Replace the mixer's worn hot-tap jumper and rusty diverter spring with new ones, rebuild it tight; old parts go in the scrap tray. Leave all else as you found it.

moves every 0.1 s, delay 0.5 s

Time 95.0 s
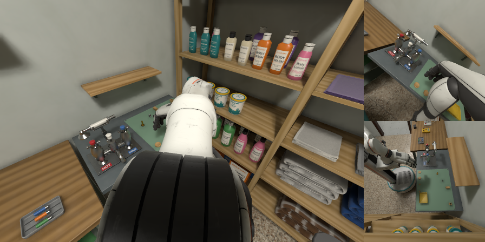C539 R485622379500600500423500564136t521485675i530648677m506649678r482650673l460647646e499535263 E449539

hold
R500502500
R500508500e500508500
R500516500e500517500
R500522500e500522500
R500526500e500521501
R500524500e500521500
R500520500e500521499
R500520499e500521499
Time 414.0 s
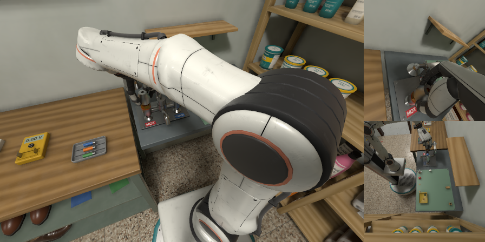C549 R460603377500600500546500589044t521533676i534597678m509599678r486560579l469560572e525531275 E483549

R501500500
R501502499
R501504499
R501504500
R501504500
R501504500
R501504500
R501504500
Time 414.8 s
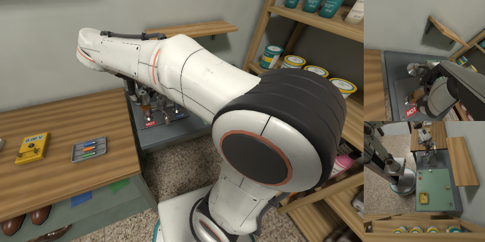C549 R460604377500600500547500589044t521533676i534597678m509599678r486560579l469560572e525531275 E483549

R501504499
R501504499
R501504500
R501504500
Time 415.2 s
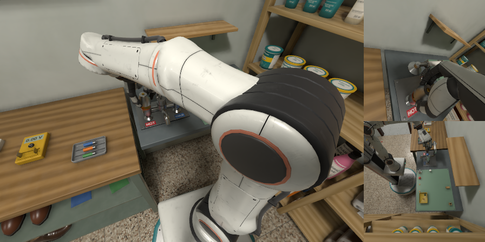C549 R460607377500600500546500589044t521533676i534597678m509598678r486560579l469560572e524531275 E483549

R501504500
R501504499
R501504499
R501504500
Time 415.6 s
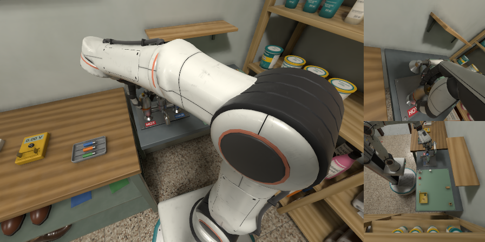C549 R460609377500600500546500589044t521533676i534597678m509598678r486560579l469560572e524531276 E483549

R501504500
hold
R501499499
hold
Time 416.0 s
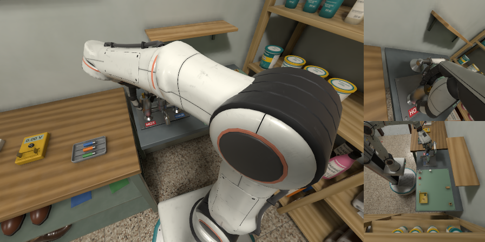C549 R460611377500600500547500589044t521533676i534597678m509598678r486560579l469560572e524531276 E483549

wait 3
Rt501522495i499490498r499501500
R501500500t500512498i499494499m500494499r500501500
Rt500501500i500499500m500499500r500500499
Rt500499500i500501500m500501500r500499500
Rt500499500i500502500m500501500
Rt500499500i500502500m500502500
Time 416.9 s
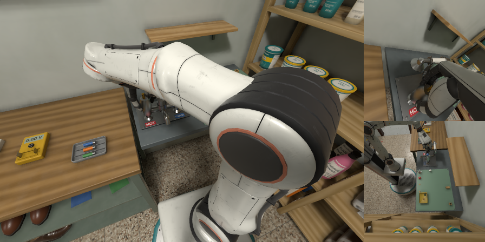C549 R460611377500600500546500589044t521533676i534597678m509598678r486560579l469560572e524531276 E483549

Rt501498500i500503500m500503500
R501499500t501495500i500506500m500506500r500499502l500499502
Rt500496500r500498509l501497507
Rt500499500m500503500l500498505
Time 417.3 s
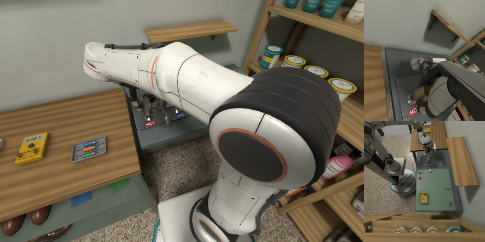C549 R460611377500600500546500589047t521530676i534598678m509600678r486560579l469560572e524531276 E483549

R501496499r500499505l501498507
R501488499r500500503l501499506
R501480500r500500503l501498504
R501473500r500500503l500500502
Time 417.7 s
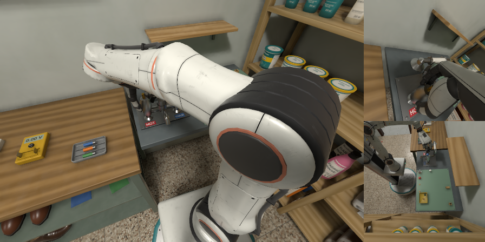C549 R460612377500600500546500589056t522527676i534604678m509605678r486559581l469559574e524531276 E483549

R501470500r500500503l500500501
R501469500r500500503
R503471500l501500501
R509473500
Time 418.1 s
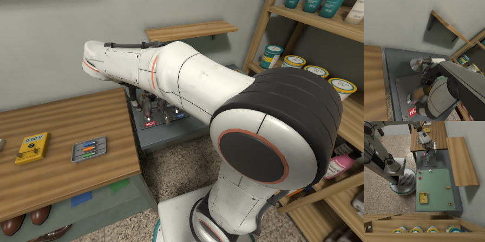C549 R460608377500600500546500589057t522527676i534605678m509606678r486557589l470556583e524531275 E483549

R519476500
R532478501
R535485501
R526497500
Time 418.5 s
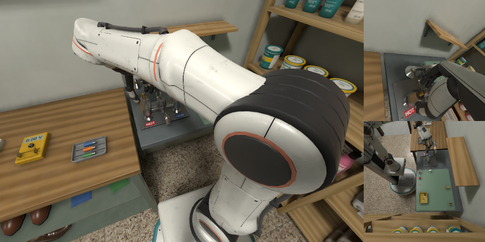C549 R460596377500600500546500589057t522527676i534605678m509606678r486557593l469556584e525531274 E483549

R513504500
R505503500500500499500
hold
hold
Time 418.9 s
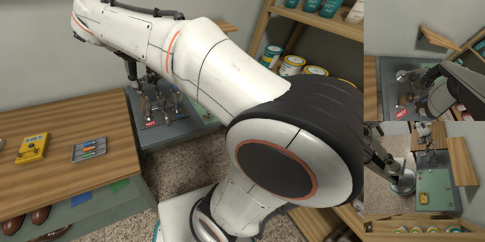C549 R470586377499600500546500589057t522527676i534605678m509606678r486557594l470556585e530531269 E483549

hold
Rt499499500i499502500m500499500
Rt499491502i497512502m499489495
Rt500476502i494527502m498464471
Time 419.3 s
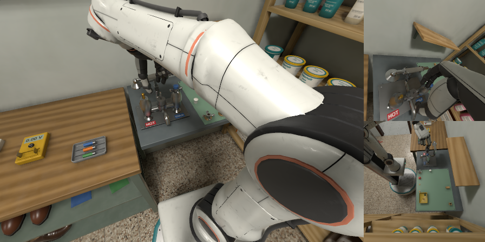C549 R475586377500600500546500589057t522527676i534605678m509606678r486557594l470556585e532531268 E483549

Rt500465500i492534500m499461448
Rt501468497i492528496m501473442
Ri493516496m502491465
Rm501498481
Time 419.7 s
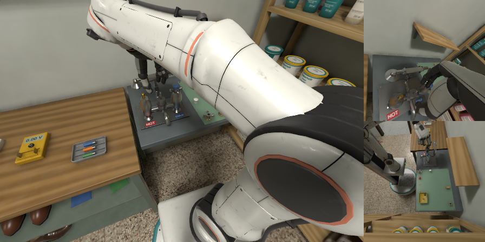C549 R475586377500600500546500589060t521525677i533609679m509603677r486557594l470556585e532531268 E483549

hold
Rm500500495
R504500499500498500500t500504501i500495502
R509499499500495500500t500510501i500490502
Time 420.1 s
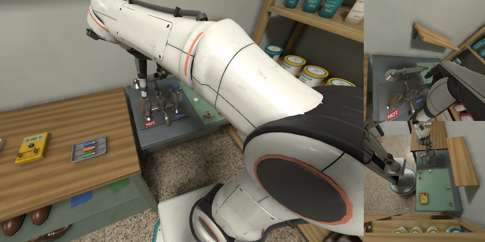C549 R475586377500600500546500589097t521487676i523647677m508562614r486557594l470556585e532531268 E483549

R515499500500490500500t500512501i500489502
R522499500500485500500t500512500i500489500
R527499500501482501500t499511500i500489500
R530500500501481501500t499512500i500490500
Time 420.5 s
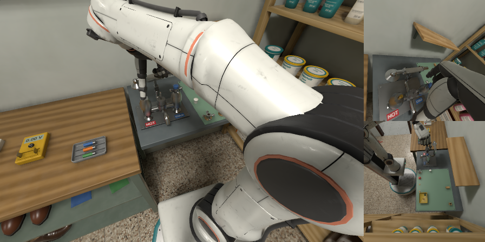C549 R476587377500600500545500589098t522486676i521648676m509562606r486557594l470556585e532531267 E483549

R530501501501482501500t500513500i500489500
R529501501501482500500t500511500i500489500
R528502500501482500500t500510500i500489500
R529504500501482500500t500509496i500489493
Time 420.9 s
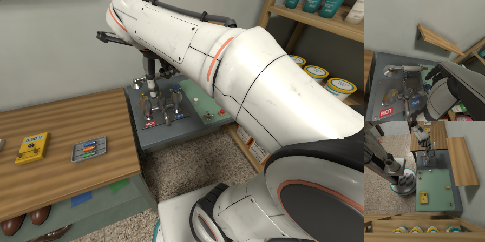C549 R484586377500600500526500597074t522502677i521631678m509562606r486557594l470556585e537532258 E483549

R529505500501482500500t500509490i500489486
R528506500500482500500t501510484i502488480
R528507501500482500500i502489486
R529509501500481500500t501504491i501496493
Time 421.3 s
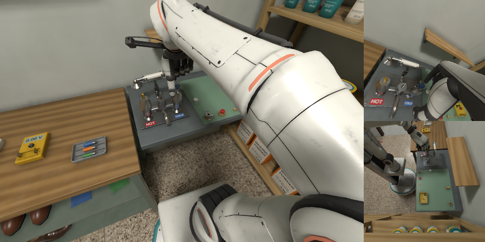C549 R496587377500600500497500600052t521516677i521617678m509562606r486557594l470556585e537534248 E483549

R529511501500481500500t501507493i500497498
R528513501501481500500t501505495
R528515501500481500500
R528518500500482500500i500498500
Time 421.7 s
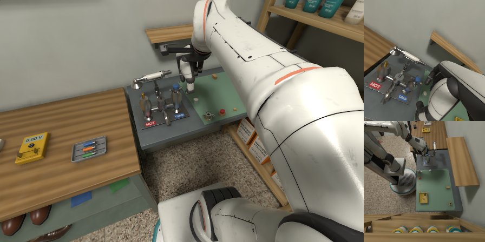C549 R508590378499600501470499595031t522529662i523600658m509562606r486557594l470556585e530535245 E483549

R528524500500482500500t500501500i500499500
R527531500499481500500t500502500
R524538501499483500500
R519544501500487500500
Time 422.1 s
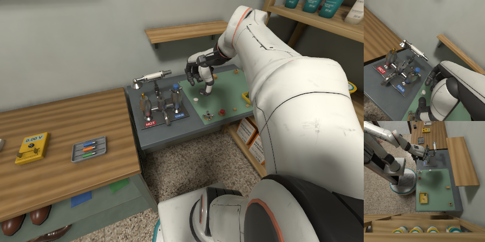C549 R520595378498600502444498583024t523535655i524598656m509562606r486557594l470556585e525533251 E483549

R513541499500492499500
R506531499499496499500
R502518499
R500507499500500499500
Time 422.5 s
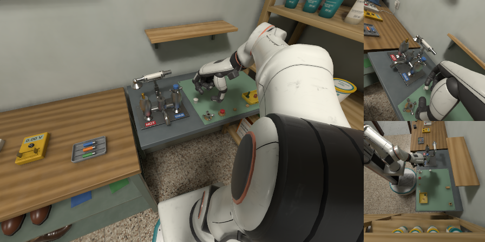C549 R531609378497600502423497564022t523536655i524597656m509562606r486557594l470556585e526531265 E483549

hold
hold
hold
hold
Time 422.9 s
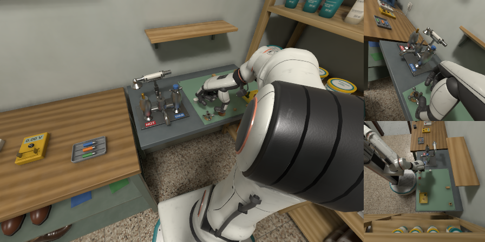C549 R535623378497600501418497558022t523536655i524597656m509562606r486557594l470556585e529531271 E483549

hold
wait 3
R499500500
hold
hold
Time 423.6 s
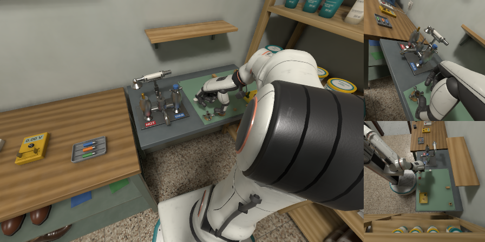C549 R535623378498600501419498558022t523536655i524597656m509562606r486557594l470556585e529531271 E483549

hold
R499507499
R499515500
R499522500
R499524500
R499519499
R499512499
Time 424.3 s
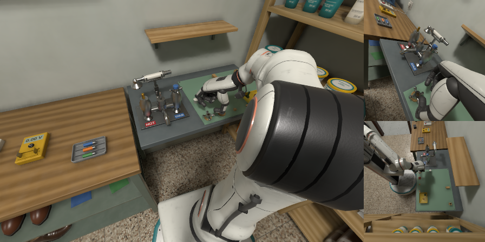C549 R535623378498600501419498558022t523536655i524597656m509562606r486557594l470556585e529531271 E483549

hold
hold
hold
Rt501504500i501495500
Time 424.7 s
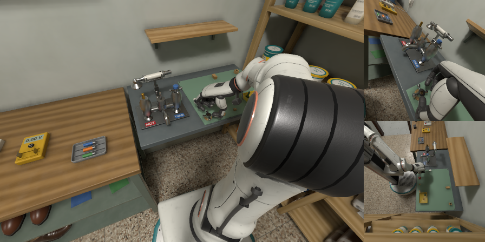C549 R534633378498600501419498558022t523536655i524597656m509562606r486557594l470556585e530531275 E483549

hold
Rt501504500i501495500
Rt500503500i500495500
Ri500495500
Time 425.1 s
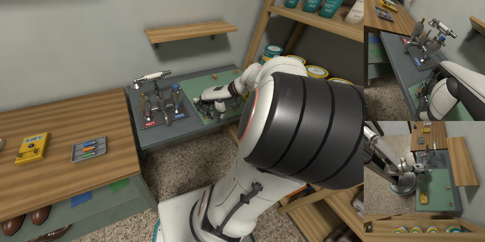C549 R534635378498600501419498558022t523536655i524597656m509562606r486557594l470556585e530531275 E483549

Rt500502500i500495500
Rt500503500i500495500
Rt500504500i501495500
Rt500501499i500498499
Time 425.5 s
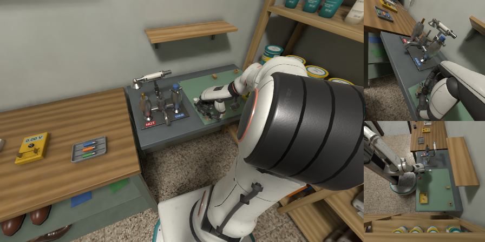C549 R534635378498600501419498558014t524541655i525591657m509562606r486557594l470556585e530531275 E483549

Rt501504497i501495497m500500496r500500497l500500497
Rt501507496i501492495r500500496l501500496
Rt501508497m500500495r500500496
Rt501509497i502491496m500500495r500500496l501501496
Rr500500496
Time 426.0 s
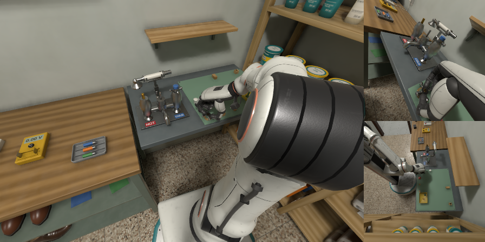C549 R534635378498600501419498558010t524543656i525587658m509562605r486557594l470556585e530531275 E483549

Rm500500496r500500496l501501497
Ri501492497m500500496r500501496l500501497
hold
R500496500m500500496r499501496l500501497
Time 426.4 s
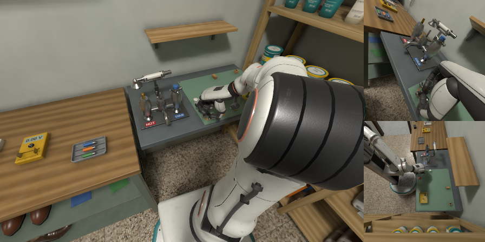C549 R534635378498600501419498558009t525544654i525586656m509562600r486557590l470556581e530531275 E483549

R500488500m500500496r499501496l500501497
R498475500500501500500t500507498i501493497m500501496l500501497
R495462500500504500500t500504499i501495499r500502498
R487454499500507500500i501496499m500502499l500501499
